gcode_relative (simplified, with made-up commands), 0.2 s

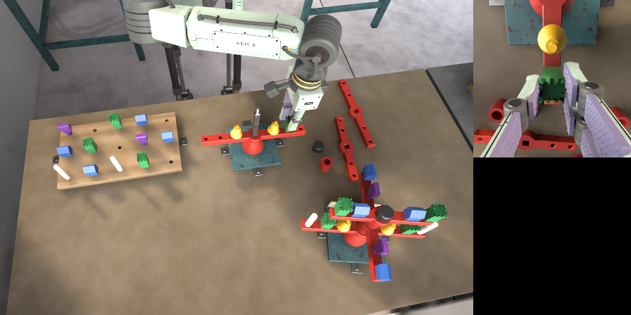R 704 185 115, 0 -4 -100, -100 -5 0, 22. Camera 1126 -23 776, -45 8 -89, 13 99 2

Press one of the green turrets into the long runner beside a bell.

G91 G1 X-0.2 Y1.8 Z-6.0 A-1.9 B-0.1 C-0.1 S0.8
